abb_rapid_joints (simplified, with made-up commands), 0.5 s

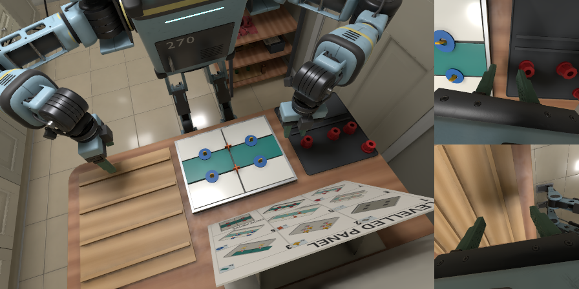R joints 116 74 -88 125 91 -91 -40, 400 -346 106, 1 1 -100, -100 0 -1, 81. L joints 111 42 -88 106 87 -89 52, 490 189 73, 1 -1 -100, 20 98 -1, 38. Torso joints 419. Base. Camera 811 -108 701, -50 9 -86, 30 95 -7
T_ROB_R: MoveAbsJ [115.7,74.5,-88.0,124.7,91.0,-90.9,-39.6], v10, fine, tool0;
T_ROB_R: g_MoveTo 81.4;
T_ROB_L: MoveAbsJ [111.4,42.1,-88.5,106.1,86.6,-89.1,52.1], v10, fine, tool0;
T_ROB_L: g_MoveTo 37.7;
Set_torso [418.9];
Set_base [0.0,0.0,0.0];

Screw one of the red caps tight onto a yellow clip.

T_ROB_R: MoveAbsJ [115.8,74.5,-87.9,124.8,91.1,-91.1,-39.6], v10, fine, tool0;
T_ROB_L: MoveAbsJ [110.6,47.1,-89.5,102.9,86.0,-87.2,63.4], v150, fine, tool0;
Set_base [-0.1,-0.1,0.0];
